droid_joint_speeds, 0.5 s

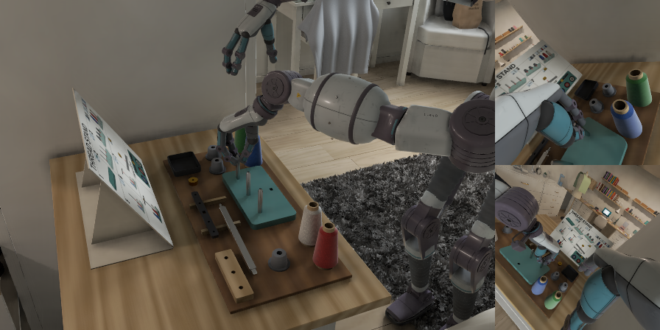R joints 33 97 -23 129 64 -52 48, 548 -439 284, 0 0 -100, 100 0 0, 119, tips 21 -13 152, 30 130 154, 6 130 155. L joints 80 4 -80 80 44 -60 31, 703 -295 98, 1 0 -100, -70 71 0, 0, tips 22 -46 153, 34 -66 155, 9 -67 154. Torso joints 520. Camera 1340 646 807, -49 -68 -54, -81 58 0

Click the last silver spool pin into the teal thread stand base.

[0.00, 0.00, 0.00, 0.00, 0.00, 0.00, 0.00, 0.00, 0.000, 0.000, 0.000, 0.000, 0.000, 0.000, 0.000, 0.000, 0.000, 0.00, 0.00, 0.00, 0.00, 0.00, 0.00, 0.00, 0.97, 0.000, 0.014, 0.001, 0.001, -0.006, 0.001, 0.001, -0.010, 0.002, 0.000]
